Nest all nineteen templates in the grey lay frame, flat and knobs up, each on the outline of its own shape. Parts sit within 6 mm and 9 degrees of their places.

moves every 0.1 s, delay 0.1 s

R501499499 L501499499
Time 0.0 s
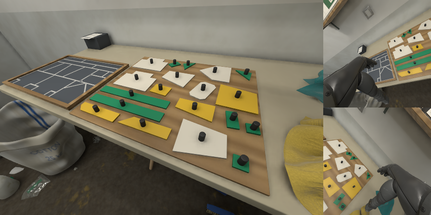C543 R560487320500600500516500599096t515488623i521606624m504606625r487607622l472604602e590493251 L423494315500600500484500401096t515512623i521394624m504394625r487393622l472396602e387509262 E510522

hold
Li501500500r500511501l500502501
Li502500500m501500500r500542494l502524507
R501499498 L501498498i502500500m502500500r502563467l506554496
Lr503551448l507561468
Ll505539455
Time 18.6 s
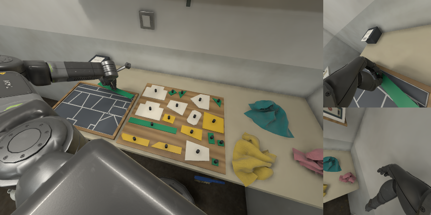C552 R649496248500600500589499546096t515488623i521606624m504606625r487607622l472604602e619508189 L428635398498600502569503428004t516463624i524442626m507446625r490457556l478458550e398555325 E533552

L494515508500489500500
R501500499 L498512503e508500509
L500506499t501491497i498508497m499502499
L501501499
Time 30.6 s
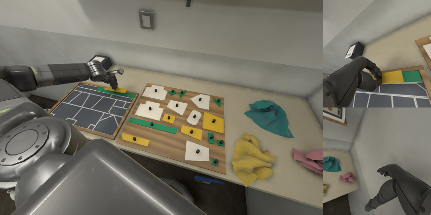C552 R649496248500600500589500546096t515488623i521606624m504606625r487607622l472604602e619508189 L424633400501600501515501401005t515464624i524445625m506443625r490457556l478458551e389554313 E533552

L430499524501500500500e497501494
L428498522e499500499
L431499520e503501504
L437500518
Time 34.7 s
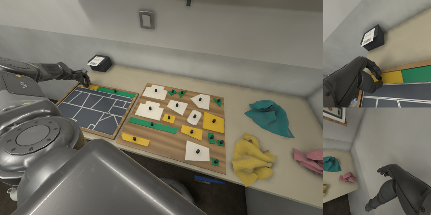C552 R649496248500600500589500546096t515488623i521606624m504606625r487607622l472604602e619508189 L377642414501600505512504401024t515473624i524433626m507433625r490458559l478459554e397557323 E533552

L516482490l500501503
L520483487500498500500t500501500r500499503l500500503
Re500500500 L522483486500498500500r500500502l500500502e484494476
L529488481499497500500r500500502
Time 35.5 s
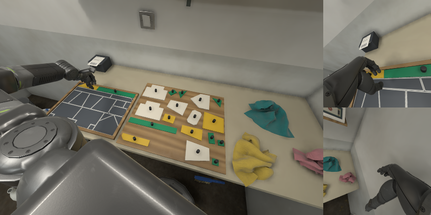C552 R649496248500600500589499546096t515488623i521606624m504606625r487607622l472604602e619508189 L399635400501600504520503402026t515474624i524433626m507433625r490460566l478460559e385552306 E533552

L565499458499494500500l501501501
L566499458499493500500e497503497
L566500457499493500500
L566500458499494500500
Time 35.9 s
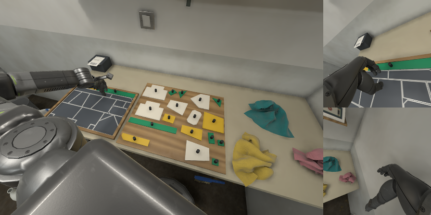C552 R649496248500600500589499546096t515488623i521606624m504606625r487607622l472604602e619508189 L423634384501600504528503404026t515474624i524433626m507433625r490460566l479461560e384552304 E533552

L566501457498494500500
L565501458498494500500
L566501458498493500500
L566501458498494500500
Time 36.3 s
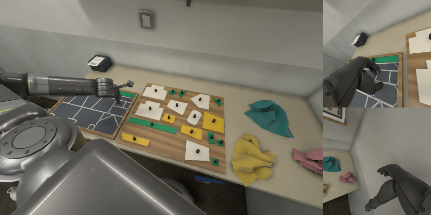C552 R649496248500600500589499546096t515488623i521606624m504606625r487607622l472604602e619508189 L447634368501600503536503407026t515474624i524433626m507433625r490460566l479461560e390554315 E533552

L567501457498494500500e546512556
L566501457498494500500e559512559
L565501458498493501500
L563502458498494501500
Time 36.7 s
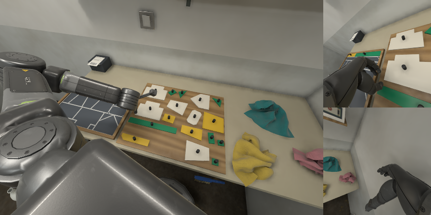C552 R649496248500600500589499546096t515488623i521606624m504606625r487607622l472604602e619508189 L472634352501600502544501410026t515474624i524433626m507433625r490460566l479461560e410559336 E533552

L555506463498495501500
L543508471498496500500
L525509484499497500500
L510507493
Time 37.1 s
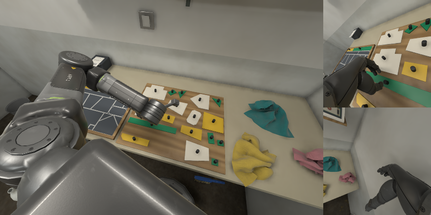C552 R649496248500600500589500546096t515488623i521606624m504606625r487607622l472604602e618509189 L489637340500600500549500413026t515474624i524433626m507433625r490460566l479461560e432567347 E533552

hold
L499501500
hold
hold
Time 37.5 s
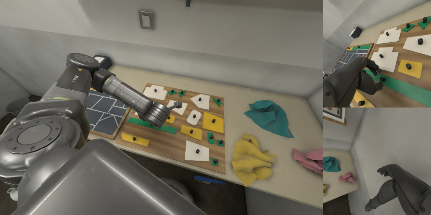C552 R649496248500600500589500546096t515488623i521606624m504606625r487607622l472604602e618509189 L490638340500600500549500413026t515474624i524433626m507433625r490460566l479461560e434568347 E533552

hold
hold
hold
L497500501e499496501
hold
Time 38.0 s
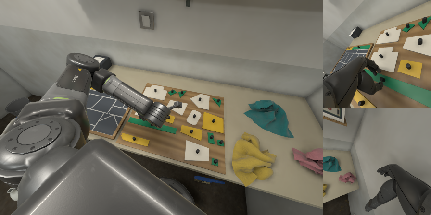C552 R649496248500600500589500546096t515488623i521606624m504606625r487607622l472604602e618508189 L489638340500600500549500413026t515474624i524433626m507433625r490460566l479461560e434568347 E533552

hold
hold
hold
L500509499t500498500i500503500m500502500
L500517497t500495500i500506500m500504500
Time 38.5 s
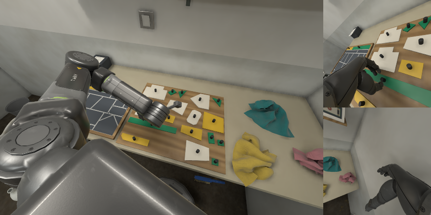C552 R649496248500600500589500546096t515488623i521606624m504606625r487607622l472604602e618508189 L489639340500600500549500413025t515473624i524433626m507433625r490460566l479461560e434567347 E533552

L500519497m500504500
L500513499t500496500i500506500m500505500
L500507500t500496500i500506500m500505500
Lt500496500i500506500m500505500
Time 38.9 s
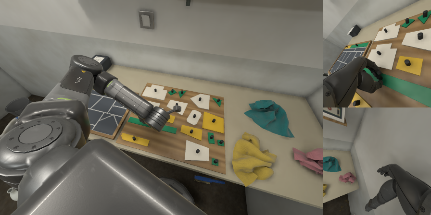C552 R649496248500600500589500546096t515488623i521606624m504606625r487607622l472604602e618508189 L489644339500600500549500413013t515468624i524441626m507439625r490460566l479461560e435570347 E533552

Lt500496500i500506500m500505500
Lt500496500i500503500m500505500
Lt500501500i499501499m500505500
Lt501495498i499504498m500502499
Lt501489497i498507498m499503498r500500497l500500498
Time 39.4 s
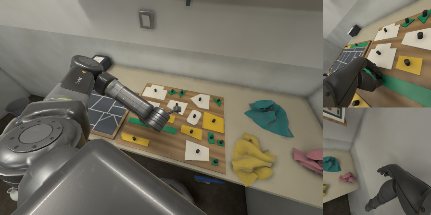C552 R649496248500600500589500546096t515488623i521606624m504606625r487607622l472604602e618508189 L489644339500600500549500413008t515467625i524445625m507444626r490460566l479461560e435570347 E533552

Lt501487496i499506498l501500497
Lr500500497
L499498501i499506498m500504498r500500497l501499497
L499492501r500500497
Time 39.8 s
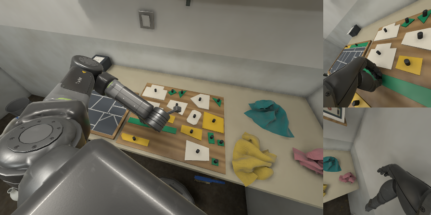C552 R649496248500600500589500546096t515488623i521606624m504606625r487607622l472604602e618508189 L489644339500600500549500413005t515465624i524445626m506443625r490460563l479461556e435570347 E533552

L498485501r500500497l500500498
L491475506t501491498r500500497l500500498
L480470512
L463476523t501490497r500499498l500499498e449473482
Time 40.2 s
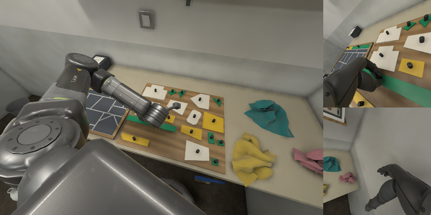C552 R649496248500600500589500546096t515488623i521606624m504606625r487607622l472604602e618508189 L484635342500600500549500413005t514465624i525446626m506443625r491460559l479460553e429566346 E533552

L450487530
L441496536
L438499537501500500500r499499498l500499499
L438499538t502489496m500506497
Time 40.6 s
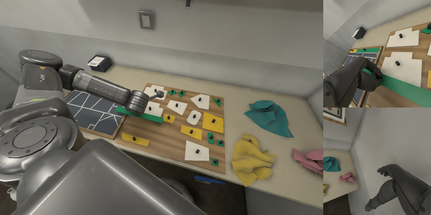C552 R649496248500600500589500546096t515488623i521606624m504606625r487607622l472604602e619509189 L466634354500600500549500413005t514465624i525446626m506443625r490459558l479459552e405558332 E533552

L439499538t502488496i498507497l500499499
L440499538501500501500t502486495i498508497m500507496r500498499
L440499538
L439499538e477494465
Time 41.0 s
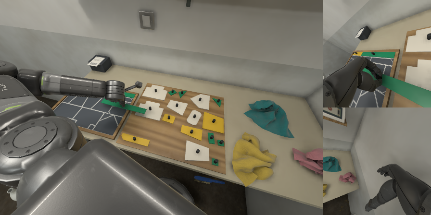C552 R649496248500600501589500546096t515488623i521606624m504606625r487607622l472604602e619509189 L443634368499600501549501413004t515464624i525446626m507444625r490458556l478458551e390554315 E533552

L439499538m499507497e482497470
L439499538501500500500e487498477
L440498538e491498484
L439498539502500501500e495499490
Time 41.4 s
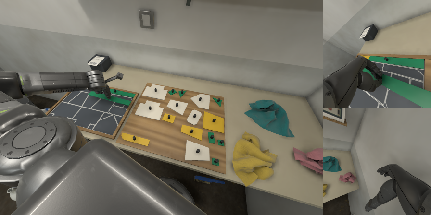C552 R649495248500600501589499546096t515488623i521606624m504606625r487607622l472604602e619508189 L420634382499600501549501413004t515464624i525446626m506444625r490457556l478458551e385552306 E533552

L440500538e498500497
L441500538e501501503
L444501535e504501509
L455508529
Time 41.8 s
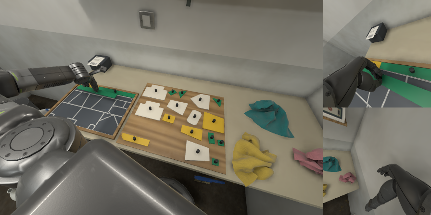C552 R649496248500600500589499546096t515488623i521606624m504606625r487607622l472604602e619508189 L395634397499600502549502413004t515464624i525446626m506444625r490457556l478458551e385553306 E533552

L469515521
L485517511
L495513505
hold
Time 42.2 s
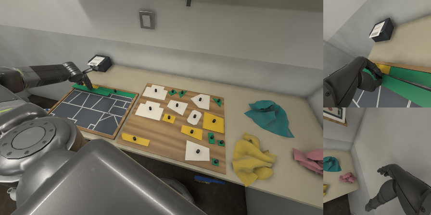C552 R649496248500600500589499546096t515488623i521606624m504606625r487607622l472604602e619508189 L388640401499600502549503413004t515464624i525446626m506444625r490457556l478458551e388553311 E533552

Lt502491498i498506498m500505498
hold
hold
Lt502490497
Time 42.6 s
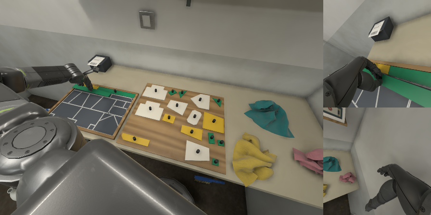C552 R649496248500600500589499546096t515488623i521606624m504606625r487607622l472604602e619508189 L388640401498600502549503413005t515465625i525446626m507444625r490457556l478458551e388554311 E533552

hold
hold
L503499500
hold
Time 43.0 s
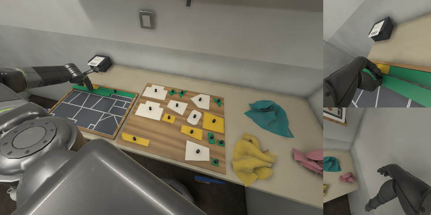C552 R649496248500600500589499546096t515488623i521606624m504606625r487607622l472604602e619508189 L389640401498600503549503413005t515465624i525446626m507444625r490457556l478458551e388554311 E533552

hold
hold
L501502501500499497500
L500505501500499495500
L500507501
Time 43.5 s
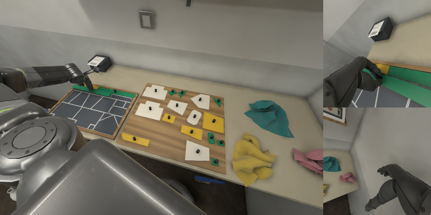C552 R649496248500600500589499546096t515488623i521606624m504606625r487607622l472604602e619508189 L389641402501600503550502413005t515465624i525446626m507444625r490457556l478458551e388554312 E533552

L500507501
L501506501
L500504502
L499501502
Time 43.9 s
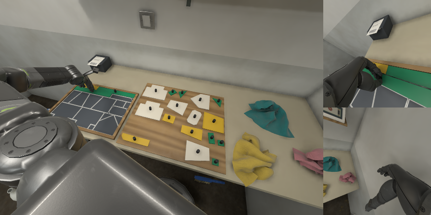C552 R649496248500600500589499546096t515488623i521606624m504606625r487607622l472604602e619508189 L389644402503600502550501413005t515465624i525446626m507444625r490457556l478458551e389554313 E533552

L500500503
hold
hold
hold
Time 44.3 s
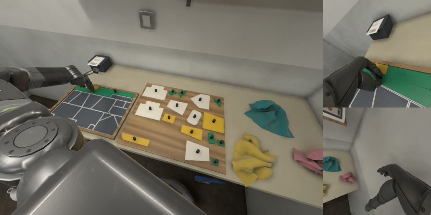C552 R649496248500600500589499546096t515488623i521606624m504606625r487607622l472604602e619508189 L388644403503600503550501413005t515465624i524446626m506444625r490457556l478458551e390554314 E533552

Lt501492497i498504498m499503498
L501500500t500497499i499501499m500501499
Lt500501500i500499500m500499500
L500500500t500501500i501499500m501499500
Lt500502500i500498500m500498500
L501499500t500502500i500498500m500497500
L501493500t500506500i500493500m500494500r500501501l500501501
L503486498500502500500t500508500i500488500m500491500r500503503l500502504
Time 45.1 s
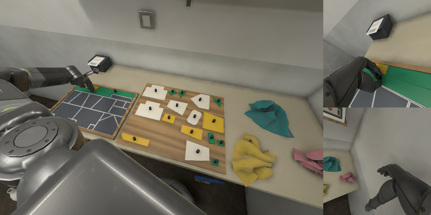C552 R649496248500600500589499546096t515488623i521606624m504606625r487607622l472604602e619508189 L388644403503600502550501413013t515469624i525442626m507439625r490458556l478459551e390554314 E533552

L511477490501509500500t500505500i499490500r500502506l500501503
L520473480501518500500i499495500r500501504l501501505
L530478469501528501500r500500503l501501504e481494462
L537487462500534501500r500500502l501501504e484494462
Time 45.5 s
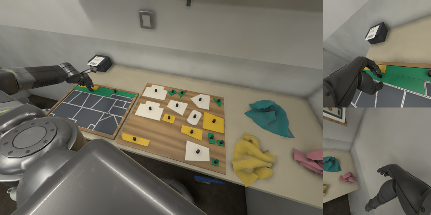C552 R649496248500600500589499546096t515488623i521606624m504606625r487607622l472604602e619508189 L394636396503600503531502405026t515474624i524432626m507432625r490460562l479461557e384552304 E533552

L542496457500538501500r500500502l500500502
L543499456500540501500r500500502l500500502
L544500457500540501500r500500502
L543500457500539501500r500500502e496486483
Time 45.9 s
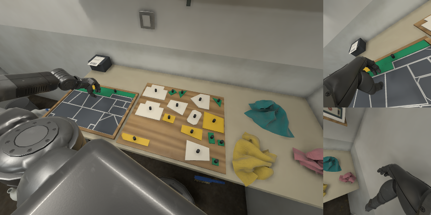C552 R649496248500600500589499546096t515488623i521606624m504606625r487607622l472604602e619508189 L410634381502600502482502402026t515474624i524433626m507432625r490460564l479461559e380547293 E533552

L543500458500539500500r500500502e497493486
L541500458500538500500e496502484
L542500458500538500500e496509485
L543500457500539501500e497514488
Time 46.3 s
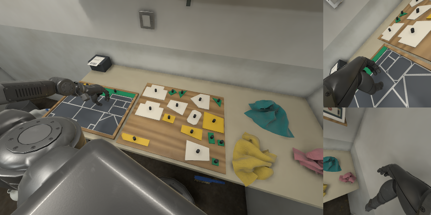C552 R649496248500600500589499546096t515488623i521606624m504606625r487607622l472604602e619508189 L425635365501600502437503422026t515474624i524433626m507432625r490460566l479461560e379547287 E533552

L544500457499540501500e498514493
L543500457499540500500
L543500457499540500500
L542500457499539500500
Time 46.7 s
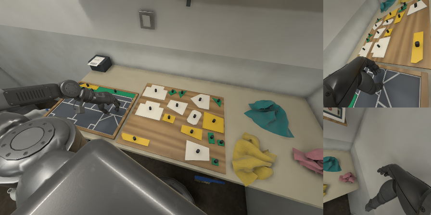C552 R649496248500600500589499546096t515488623i521606624m504606625r487607622l472604602e619508189 L443635347501600502405501469026t515474624i524433626m507432625r490460566l479461560e378551285 E533552

L543500457499539501500
L543500457499539501500
L543500457499540501500
L541501458498539500500
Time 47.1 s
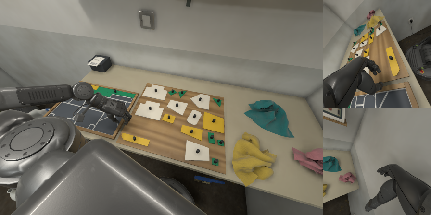C552 R649496248500600500589499546096t515488623i521606624m504606625r487607622l472604602e619508189 L457635332500600501401500514026t515474624i524433626m507432625r490460566l479461560e381552295 E533552

L536504463499534500500
L530508470499527500500
L519509481499517500500
L509508492499508500500
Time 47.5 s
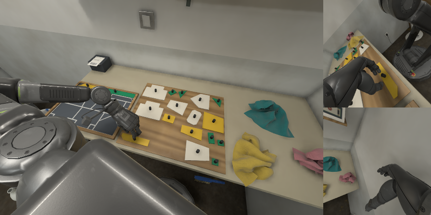C552 R649496248500600500589500546096t515488623i521606624m504606625r487607622l472604602e619508189 L468637320500600500413500549026t515474624i524433626m507432625r490460566l479461560e386553308 E533552

hold
hold
L500500500
hold
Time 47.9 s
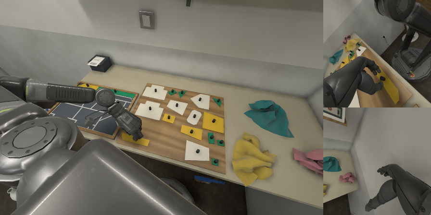C552 R649496248500600501589499546096t515488623i521606624m504606625r487607622l472604602e619508189 L469638319500600500414500551026t515474624i524433626m507432625r490460566l479461560e387553310 E533552

hold
hold
hold
L500500501
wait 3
L501508501t500495500i500506500m500504500
L501515500
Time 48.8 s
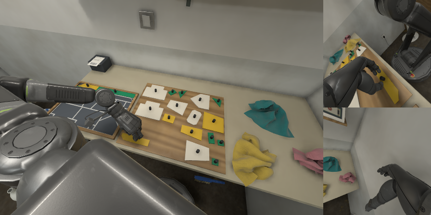C552 R649496248500600501589499546096t515488623i521606624m504606625r487607622l472604602e619508189 L469639320500600500414500550025t515473624i524434626m507433625r490460566l479461560e387553310 E533552

L501518500t500495500i500506500m500504501
L501513501t500496500i500506500m500504501
L501507501t500496500i500506500m500505500
Lt500496500i500506500m500506500
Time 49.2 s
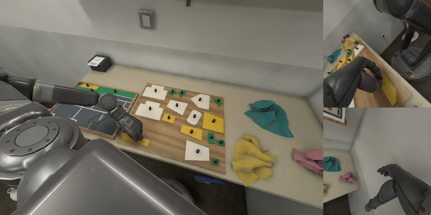C552 R649496248500600500589500546096t515488623i521606624m504606625r487607622l472604602e619508189 L469645319500600500414500551012t515467624i524442626m507439626r490460566l479461560e389554314 E533552

Lt500495500i500507500m500506500
Lt501500500i500502500m500506500
Lt501497499i499504499m500502499
Lt501491497i498505498m499503498r500500498l500500499
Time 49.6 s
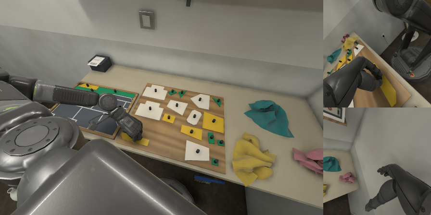C552 R649496248500600501589499546096t515488623i521606624m504606625r487607622l472604602e619508189 L469645319500600500414500551007t515467625i524446626m507443626r490460566l479461560e389554314 E533552

L500499501t501487496i499506497m499503497r500500497l501500497
L500498501
L500493501t501488497i499506498m500505498r500500497l501499497
L500486501500499500500m500506498r500500497l501500497
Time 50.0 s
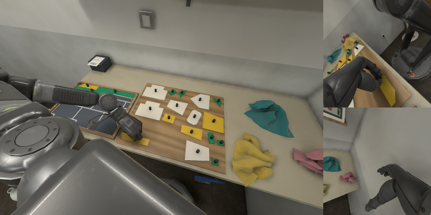C552 R649496248500600500589500546096t515488623i521606624m504606625r487607622l472604602e619508189 L469644319500600500414500551004t514464624i525446625m506443625r490460563l479461557e389554313 E533552

L499476504500495500500i498506498
L497470509500488500500m500507497r500500497l500500498e486497474
L493475517500478501500e483498469
L490487524500470501500t502489496r500499497l500500498e485499470
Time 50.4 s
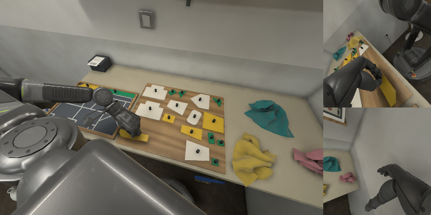C552 R649496248500600500589500546096t515488623i521606624m504606625r487607622l472604602e619508189 L467634324499600500406499533004t514464624i524447626m506443626r490460559l479460554e384553304 E533552

L488496528500465500500t502488496l500499498
L488499529500463500500
L488500529500462500500t502487496i498506498m499507497r499499499l500499499
L489499529501463501500t502486495i498507497m499508496r499499499l500499499
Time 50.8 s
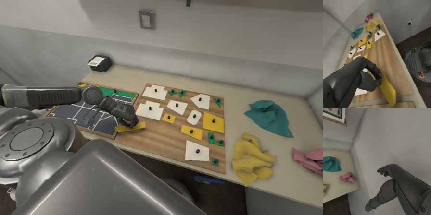C552 R649496248500600501589499546096t515488623i521606624m504606625r487607622l472604602e619508189 L462634334499600500401499485004t515464624i524446626m506443626r490459557l479459552e381552296 E533552

L489499530501462501500e496500488
L489499529501462500500t502486495i498508497r500499499l500499499e497505489
Re500499501 L489500529501462500500e497511490
Re500499500 L488499529501463500500e498514493
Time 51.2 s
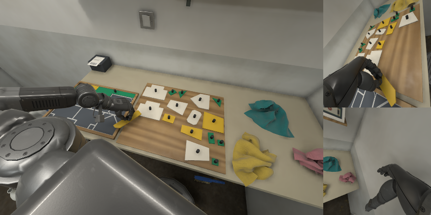C552 R649496248500600500589500546096t515488623i521606624m504606625r487607622l472604602e619508189 L458634344499600500416499445004t515464624i524447626m506443625r490458556l478458551e380552292 E533552

L488499530501462501500e500519496
L488499530501462501500
L489500530502462501500
L489499530502462501500e507502523
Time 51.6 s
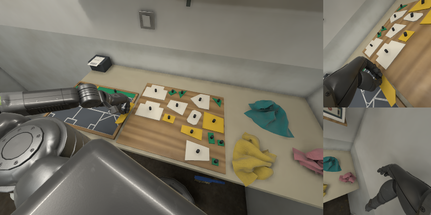C552 R649496248500600501589499546096t515488623i521606624m504606625r487607622l472604602e619508189 L453634354499600500452500413004t515464624i524447626m506443625r490458556l478458551e380559292 E533552

L488499530501462501500e510491533
L489499529501462500500e514488538
L489500530501462500500
L489499530502462501500
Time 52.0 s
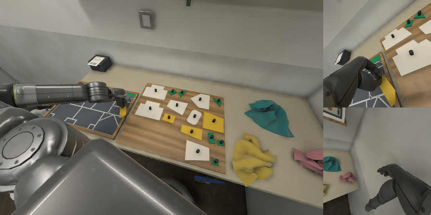C552 R649496248500600500589499546096t515488623i521606624m504606625r487607622l472604602e619508189 L448634367499600501505501400004t515464624i524447626m506443625r490458556l478458551e384556305 E533552

L489500529501462501500
L489499529501462501500
L489499530501462500500
L489499529501463501500
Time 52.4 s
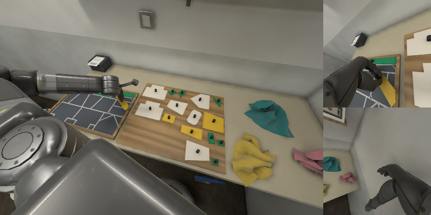C552 R649496248500600500589499546096t515488623i521606624m504606625r487607622l472604602e619508189 L444634376498600502547502412004t515464624i525447626m506443625r490458556l478458551e393555319 E533552

L488501528501463501500
L489502527501464500500
L491510522501471500500
L494516515501480500500
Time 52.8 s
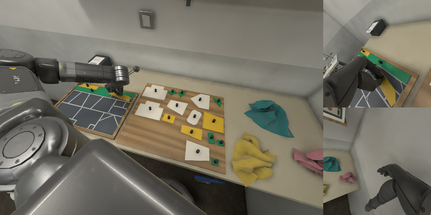C552 R649496248500600500589499546096t515488623i521606624m504606625r487607622l472604602e619508189 L440635386497600502581503441004t515464624i525447626m506443625r490458556l478458551e403554330 E533552

L497518507501489501500
L499514503
L500507500
hold
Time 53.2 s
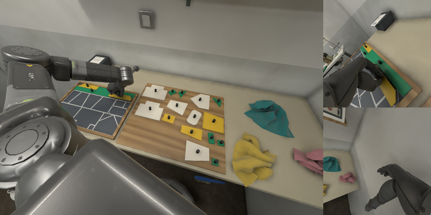C552 R649496248500600500589500546096t515488623i521606624m504606625r487607622l472604602e619508189 L439641388496600502586504450004t515464624i524447626m506443625r490458556l478458551e407555334 E533552

hold
L500499500
hold
L500501500
L501503500499501499500
L501505501
